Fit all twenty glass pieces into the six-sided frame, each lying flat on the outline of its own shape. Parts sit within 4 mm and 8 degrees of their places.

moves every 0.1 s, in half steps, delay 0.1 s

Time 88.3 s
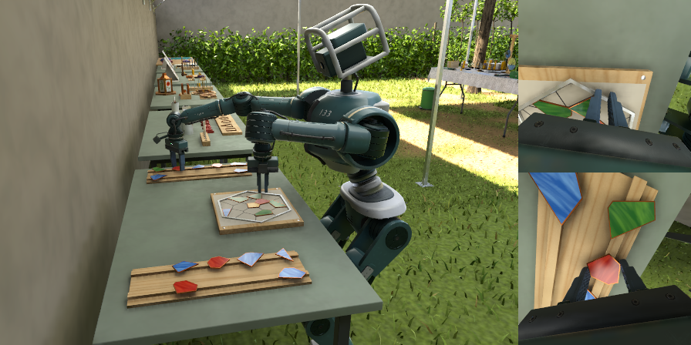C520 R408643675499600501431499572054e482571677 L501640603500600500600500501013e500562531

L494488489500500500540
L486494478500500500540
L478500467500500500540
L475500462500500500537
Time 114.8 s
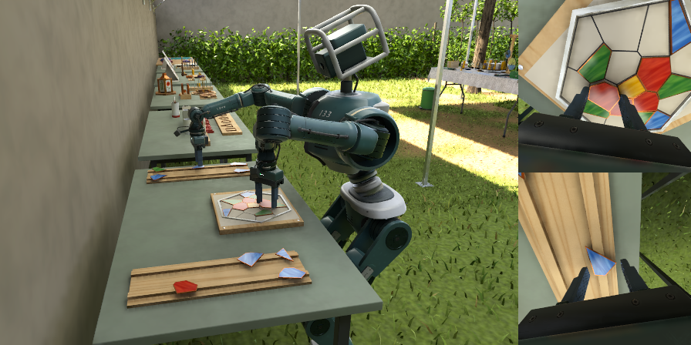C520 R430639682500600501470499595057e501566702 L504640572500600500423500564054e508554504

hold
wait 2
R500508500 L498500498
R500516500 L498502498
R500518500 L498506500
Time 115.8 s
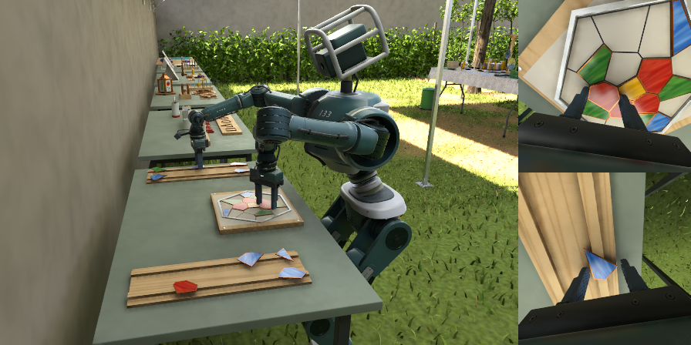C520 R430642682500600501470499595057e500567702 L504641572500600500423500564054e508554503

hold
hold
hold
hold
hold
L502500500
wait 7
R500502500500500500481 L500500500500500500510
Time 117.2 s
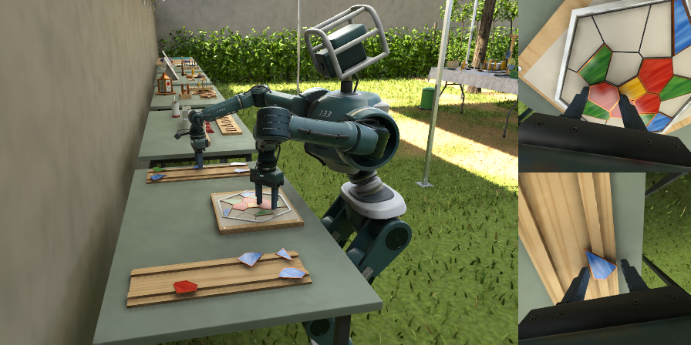C520 R430642682500600501470499595057e500567702 L504641572500600500423500564054e508554503

L500500500500500500506
hold
hold
hold
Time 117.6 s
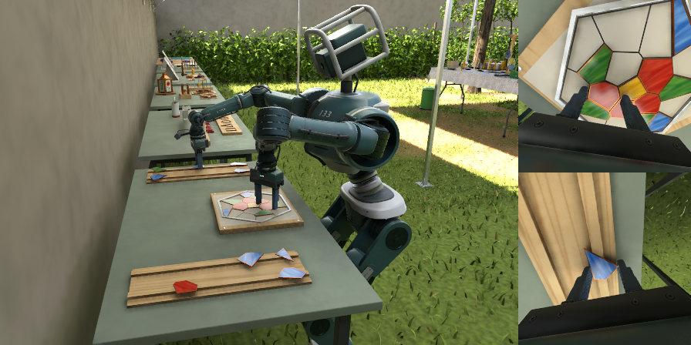C520 R430642682500600501470499595046e500567702 L504641572500600500423500564060e508554503

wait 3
R500490500 L500490500
R503480495 L499482496500500500519
R516472473500504500500 L498480476500508500500
R529474446500506500500 L495486450500518500500
R544484417500510500500 L490492422500526500500
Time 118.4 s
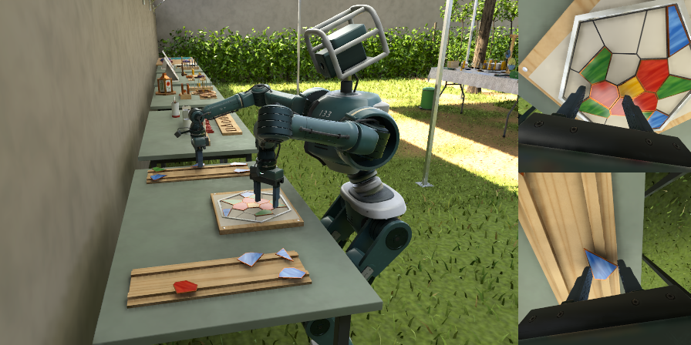C520 R432638679499600501471499596046e502565703 L503637569500600500426500567076e511552498

R555494399500512500500e502484500 L490498406500532500500
R560498390500514500500 L488500399500536500500
R559498388498514498500 L488500399500536500500e567500421
R560500390498516498500 L488500399498536500500
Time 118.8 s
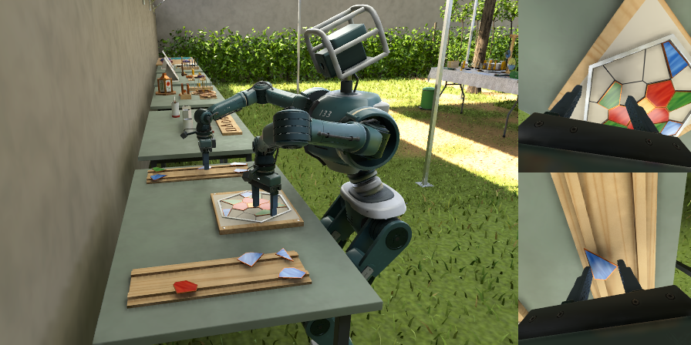C520 R443637658499600501480499598046e501563702 L501637549500600500443499582079e523553480

R560500390500514498500 L488500399498536500500
R560500390500514500500 L488500397500536500500
R558500390500514500500 L486500397500536500500
R558500392498516500500 L486500399498536500500
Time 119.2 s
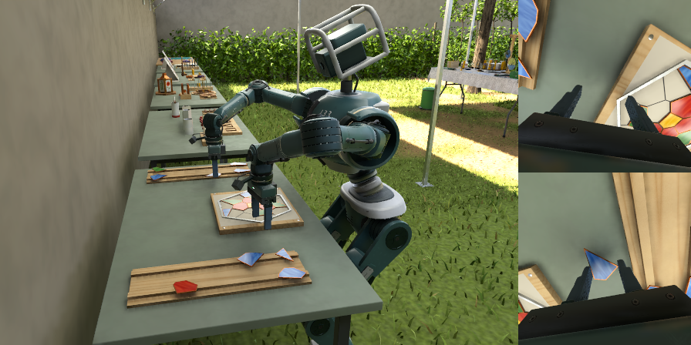C520 R457637632499600500491500600046e494561695 L498637525500600501469499595079e539556467

R558500392498516498500e454484437 L486500399498536500500e569512463
R558500392500514498500e455480427 L488500399498536500500
R558500390500514500500 L488500399500536500500e564528470
R555506397500514500500 L489504404500536500500
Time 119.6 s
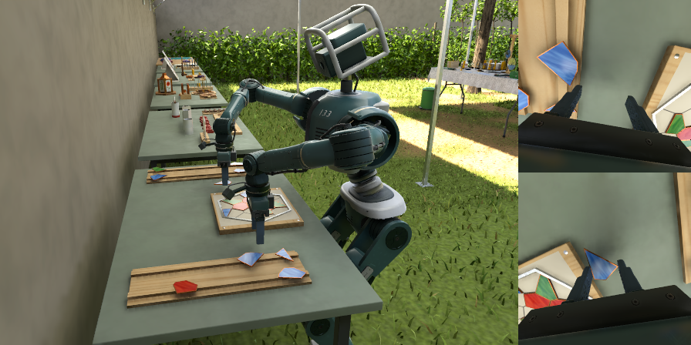C520 R468637612500600500500500600046e485558679 L496637506500600500491500600079e553560460

R548508406498514500500 L491506412498532500500
R538512428498510500500 L490508433498524500500
R527512448498506500500 L494510452500518500500
R514508473500504500500 L495506474
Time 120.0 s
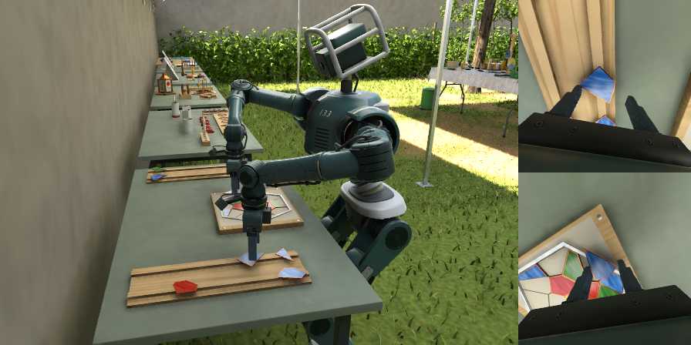C520 R478639593499600499509501600046e479558665 L494638489500600500513500599079e560563458

R505504491 L499502492
L500500500498500500500
hold
hold
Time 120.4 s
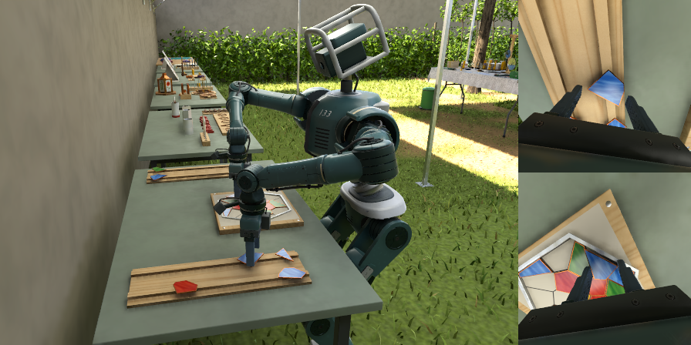C520 R479640591499600499509501600046e479559663 L494639488500600500514500599079e560563458

hold
hold
R500502500 L500506502
R500506500 L500514502
L500516500
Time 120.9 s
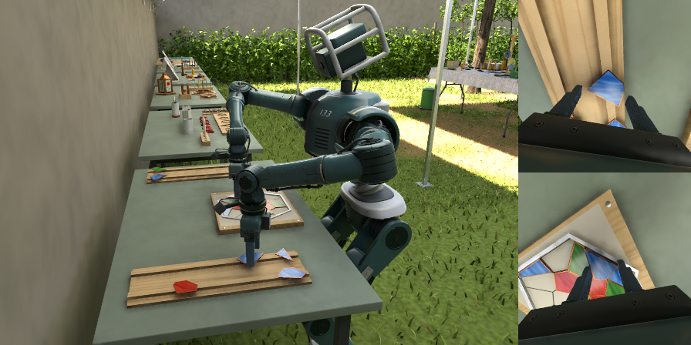C520 R479640592500600499509501600046e479559663 L494640488500600500514500599079e560564458

L500514500
L500508500
L500504500
hold
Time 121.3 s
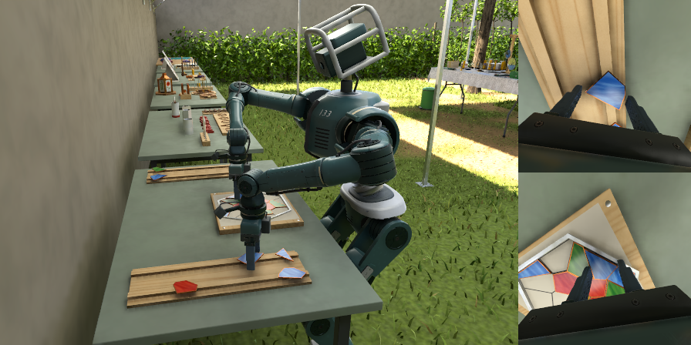C520 R479640591499600499509501600046e479559663 L494642488500600500514501599079e559564458

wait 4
R498498500500502500500
R498496500500504500500
R500496500
hold
hold
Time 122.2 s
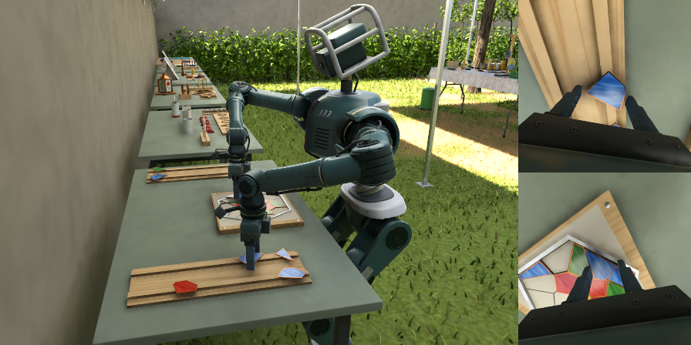C520 R479640591499600499511501599046e479559663 L494642488500600500514501599079e559564458

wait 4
L500500500500500500481
hold
R500502500
hold
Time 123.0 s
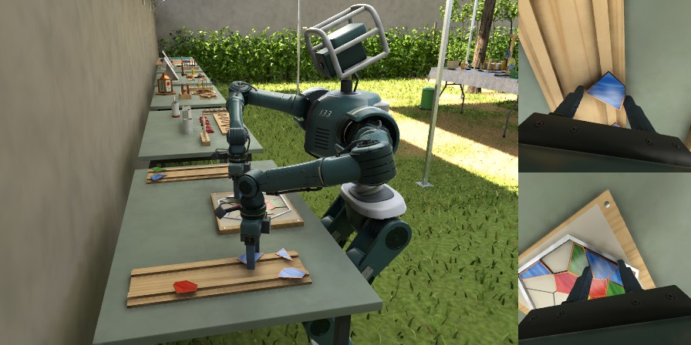C520 R479640591499600499511501599046e479559663 L494642488500600500514501599067e559564458

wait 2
L500500500500500500490
hold
R500500500500500500510
R500500500500500500506
hold
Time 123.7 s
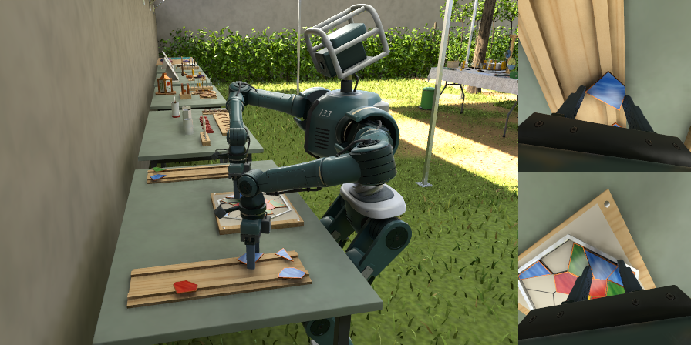C520 R479640591499600499511501599053e479559663 L494642488500600500514501599067e559564458

hold
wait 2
R500490500 L500490500
R499482506 L499480504500502500500
R499482531500502500500 L496474525500516500500
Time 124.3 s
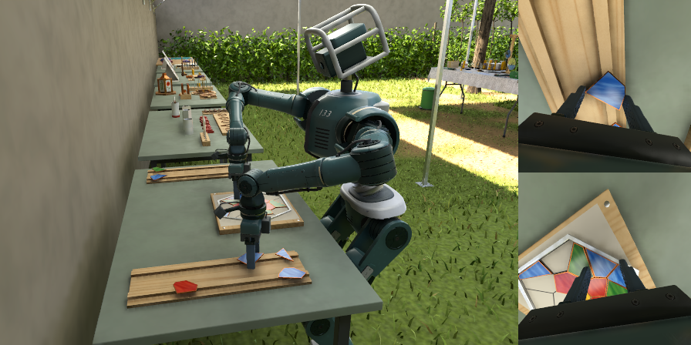C520 R479639591499600499511501599052e479558664 L494640488500600500514501599067e559564458

R499490561 L495476550500534500500
R498498592500504500500 L491484577500550500500e454482516
R499500612500506500500 L488492595500562500500e439478523
R499500620500506500500 L488498602502566500500e428480531
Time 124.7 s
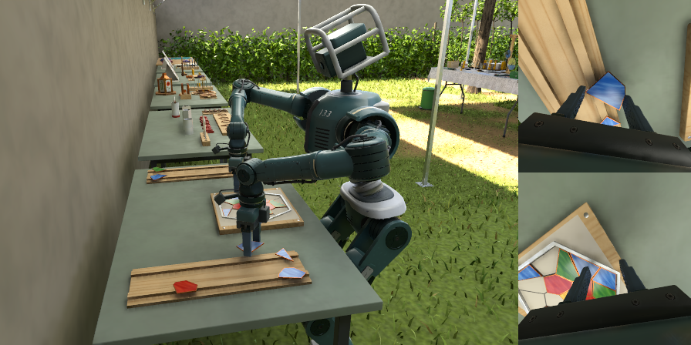C520 R478637606499600499514501599052e486558681 L492637500499600499540501592067e551560461

R497500622500506500500 L488500602502566500500e429488533
R497500622502506500500 L488502602502566500500e426492540
R499500620502506500500 L488500602500568500500e425490546
R497500620502506500500 L488500602500568500500
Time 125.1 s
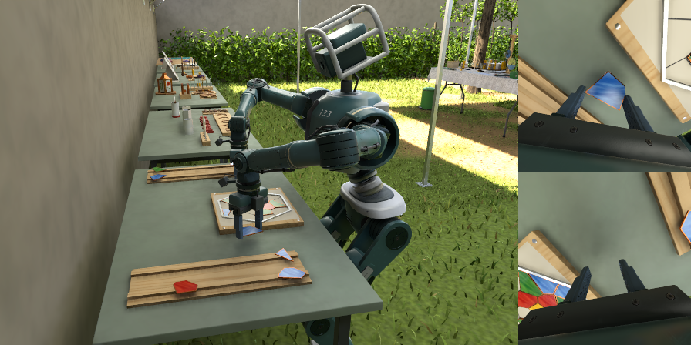C520 R477637635499600500518501598052e503562704 L489637524500600500582500557067e535558469

R497500620500506500500 L487500600500566500500
R497502612500506500500 L488506595502562500500
R498504602502506500500 L489510585502556500500
R498508582 L491512567502544500500
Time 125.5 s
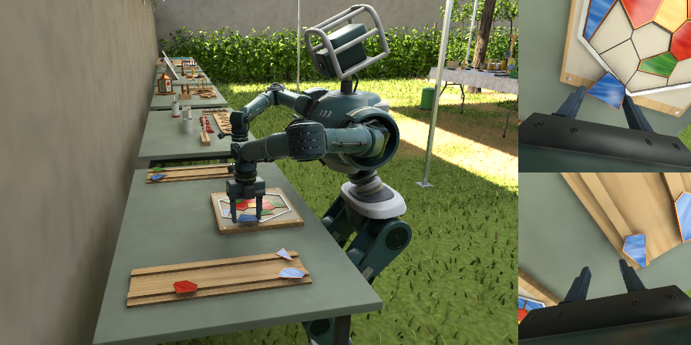C520 R477637656499600500522501598052e524570717 L487637542500600500598500520067e521558481

R498510559502504500500 L492510548500532502500
R499508531 L496508525500516502500
hold
hold
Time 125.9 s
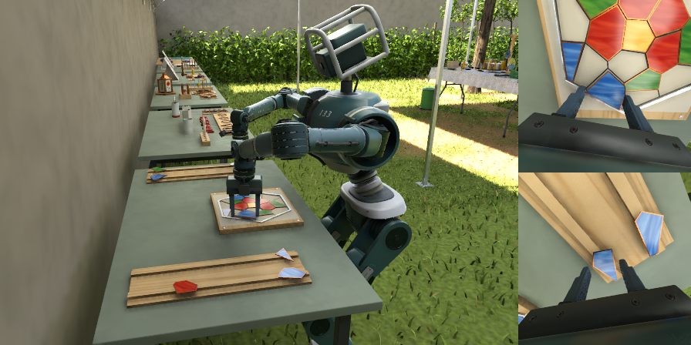C520 R477639667499600501524500597052e531573719 L486639551500600500600500500067e517560486

L500500498500500500500
hold
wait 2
R500508498 L500502500
R499516496498498500500 L500504500
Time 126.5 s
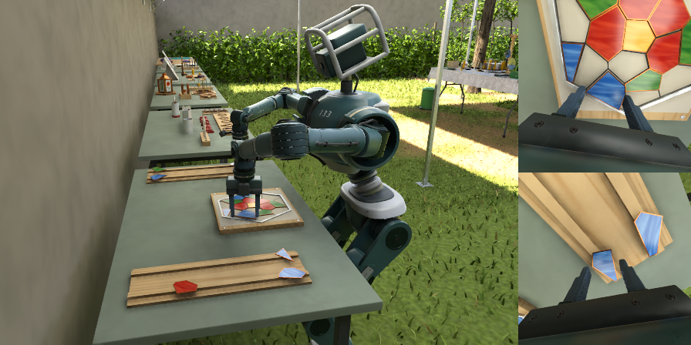C520 R477639667499600501524499597052e530573719 L486639550500600500600500500067e517560486

R499518496 L500504500
R500514498500500500500
hold
hold
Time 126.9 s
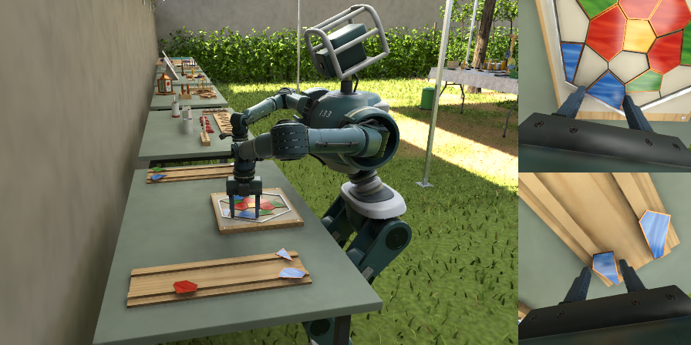C520 R477642666499600500524500597052e529573719 L486640550500600500600500500067e517560486

R500500500
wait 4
R500500500500500500481 L500500500500500500510
L500500500500500500506
hold
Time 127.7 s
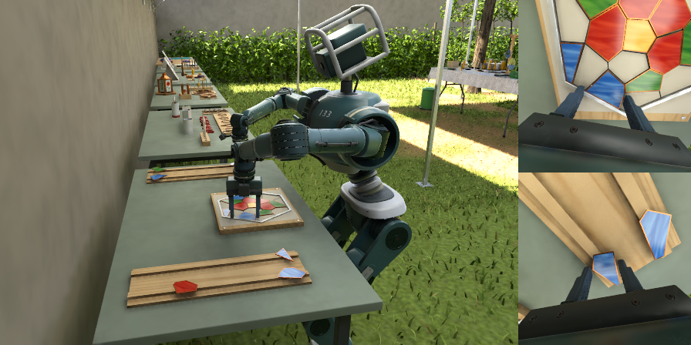C520 R477642666499600500524500597041e529573719 L486640550500600500600500500073e517560486

hold
hold
hold
R500500500500500500490
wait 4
R500490500 L500490500
R499480496500496500500 L499482496500496500484
R497474474500482500500 L491482473500484500500
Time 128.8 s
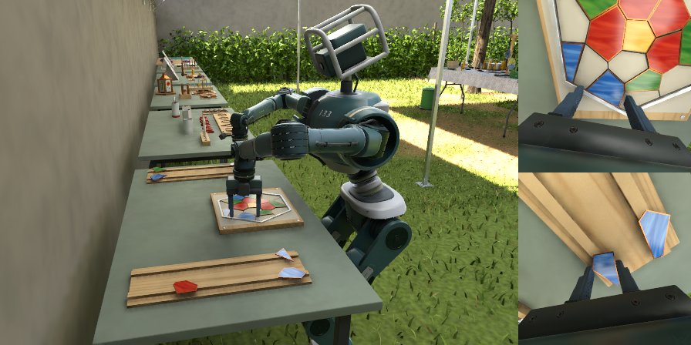C520 R477639665499600500522500598040e530573719 L486638550500600500600500503069e517559486

R497476446500466500500 L480490445500470500500e527488471
R493484416500448500500 L469496416500454500500
R490494398500436500500 L464498399500442500500
R491500390500430500500 L462500389500438500500
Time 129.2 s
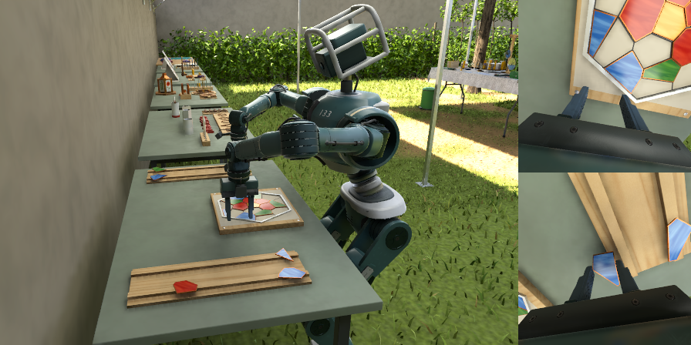C520 R475637650499600500489499599040e516567713 L480637535500600500595500531057e524558478

R492500388498430500500e402466428 L460500387500438500500
R493500390498430500500e409468421 L462500389500438500500
R491498390500430500500 L462500389500438500500
R491500390500430500500 L460500389500438500500
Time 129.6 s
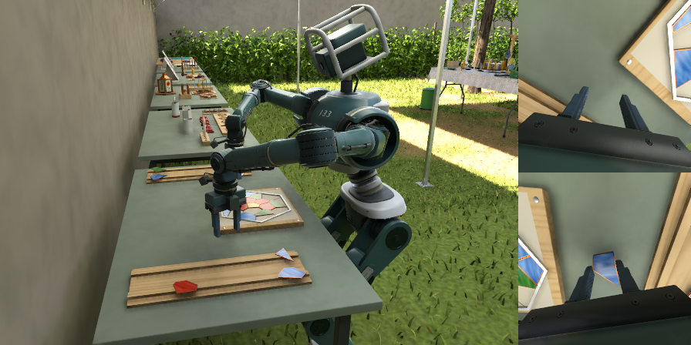C520 R474637624499600500436499577040e496561696 L471636508500600501568500574057e532560471

R490500388498430500500 L460500389500438500500
R491500390498430500500 L460500391498438500500
R490498388498430500500e449492395 L462500389498438500500e502504498
R488498388500430500500 L460500389498438500500e491504506
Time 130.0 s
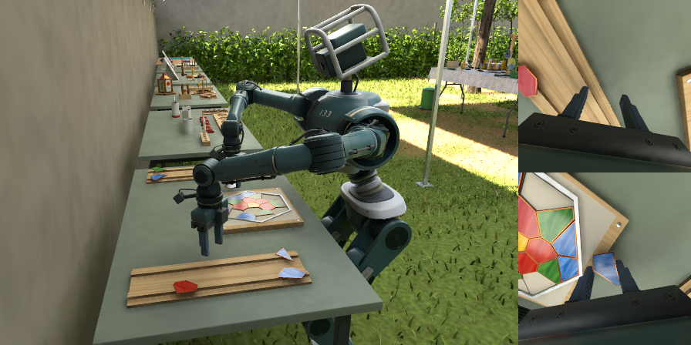C520 R472637600499600499407500536040e482560675 L463636485500600501528500596057e535562469

R491500390500430500500 L460500389498440500500
R492506396498432500500 L463502397500444500500
R492510406498440500500 L465504407500448502500
R493512426498452500500 L473508426498458500500
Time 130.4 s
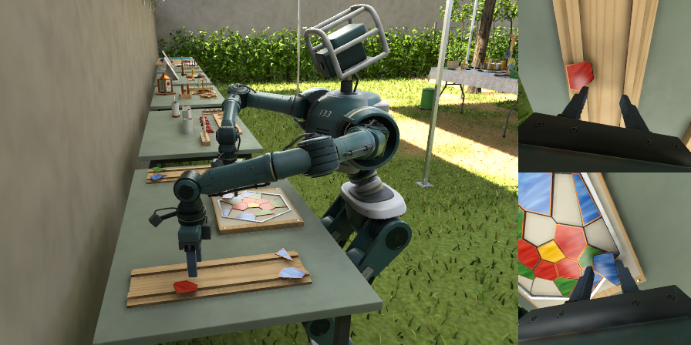C520 R471638581500600499400500495040e476562654 L456637466499600501493499600057e530565472

R495512448500466500500 L482510446498470500500
R497508474500482500500 L491506473498484500500
L496502491
hold
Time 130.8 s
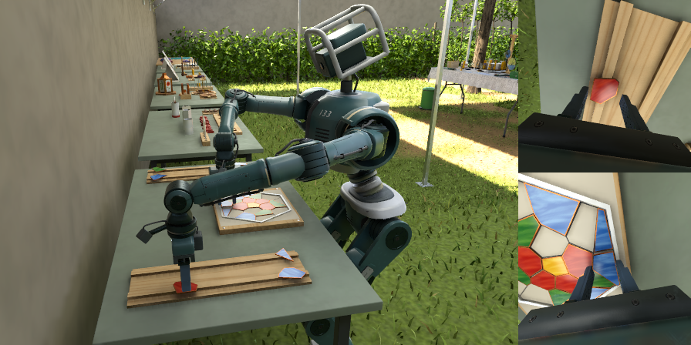C520 R470640574500600499402500479040e476564647 L454638459499600500478500598057e526568474

hold
hold
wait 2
R500502500 L500508500
R500506500 L500514500
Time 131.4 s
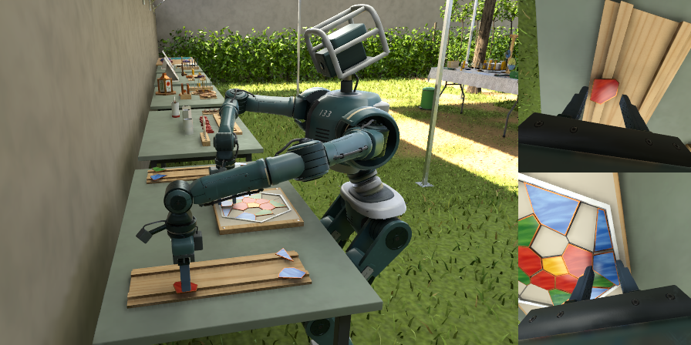C520 R470640574500600499402500479040e476564647 L454638459499600500479500598057e526568474

L500518500
L500514500
L500508500
hold
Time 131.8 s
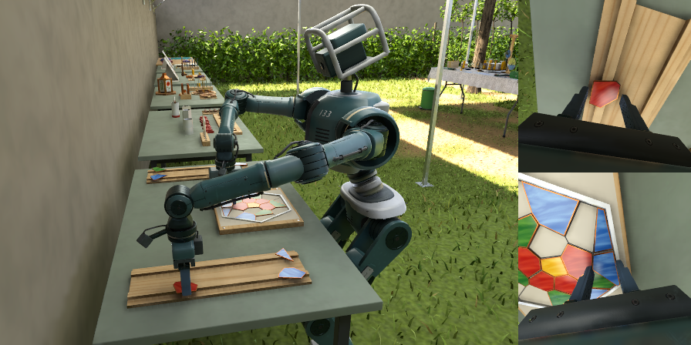C520 R470640574500600499402500479040e476564647 L454641459499600500479500598057e526570474

hold
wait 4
R498500500500500500510 L500500500500500500481
R498500500500500500507
R500500500
